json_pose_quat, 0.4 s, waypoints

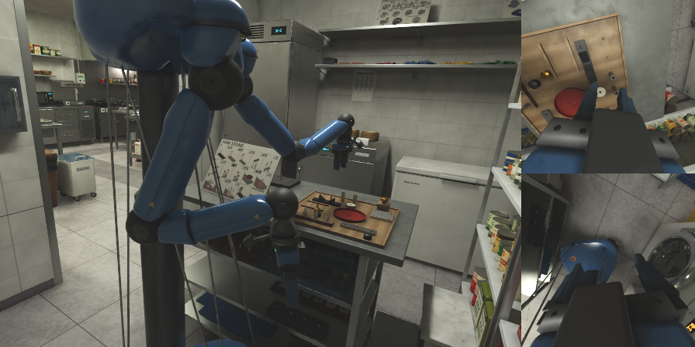R 268 -215 918, 15 0 -99, 8 -100 1, 94. L 561 560 1057, 4 17 -98, 80 59 14, 38. Base. Camera 186 -858 1383, -1 96 -26, 100 2 5
{"right": {"position": [0.268, -0.215, 0.918], "rotation": [0.002, 0.996, 0.038, 0.075], "gripper": 0.094}, "left": {"position": [0.561, 0.560, 1.057], "rotation": [0.021, -0.444, -0.891, -0.086], "gripper": 0.038}, "base": [0.000, 0.000, 0.000]}

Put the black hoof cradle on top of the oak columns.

{"right": {"position": [0.269, -0.215, 0.918]}, "left": {"position": [0.510, 0.544, 0.923], "rotation": [0.123, -0.253, -0.959, -0.032]}}
